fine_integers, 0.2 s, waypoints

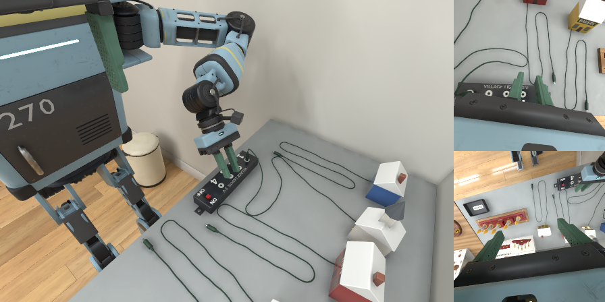R 427 -65 1284, 0 0 -100, 0 100 0, 110. L 426 221 947, 57 -11 -81, -14 -99 4, 24. Base. Camera 662 -116 1390, -44 59 -67, 79 61 2
42732,-6531,128423,-14,-31415,-60,11000,42590,22109,94727,29130,-1854,9278,2362,0,0,0

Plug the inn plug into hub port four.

42711,-6534,128419,-13,-31414,-74,11000,43550,18584,94008,30291,-1118,6495,2362,1,-2,0
